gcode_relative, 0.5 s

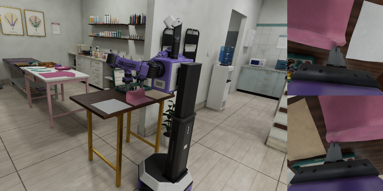R 448 -70 108, 1 0 -100, 3 100 0, 2. L 455 120 108, 1 0 -100, 3 100 0, 2. Base. Camera -735 1213 579, 63 -71 -31, -73 -68 7

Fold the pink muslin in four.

T1 G91 G1 X-31.7 Y1.0 Z-33.9 A-0.1 B-3.0 C0.0 S0.0
T2 G91 G1 X-31.0 Y1.2 Z-34.2 A-0.4 B-2.9 C0.0 S5.3
